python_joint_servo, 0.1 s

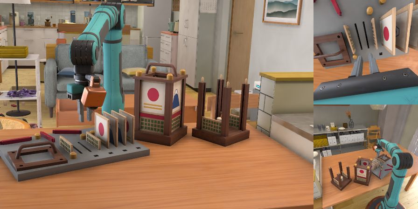R joints 31 1 105 1 74 -38, 577 -303 147, 0 1 -100, -12 99 1, 18. Camera 1846 -696 519, -86 45 -24, 46 89 3
arm.servo_j([0.537, 0.021, 1.835, 0.015, 1.287, -0.661])
arm.gripper.move(0.018)

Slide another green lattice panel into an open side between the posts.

arm.servo_j([0.612, 0.060, 1.858, 0.009, 1.217, -0.724])
